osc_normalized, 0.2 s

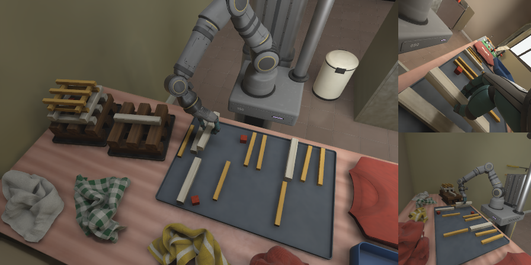R 375 -120 73, 1 -1 -100, 4 100 -1, 20, tips 12 23 104, 17 56 105, 4 56 105. Base. Camera 904 56 790, -56 -23 -80, -34 94 -3

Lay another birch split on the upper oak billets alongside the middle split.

[-0.003, -0.149, 0.208, 0.005, 0.010, -0.200, 0.87, -0.001, -0.007, 0.006, 0.006, 0.006, 0.003, 0.000, 0.000, 0.000, 0.000, 0.000, 0.000]
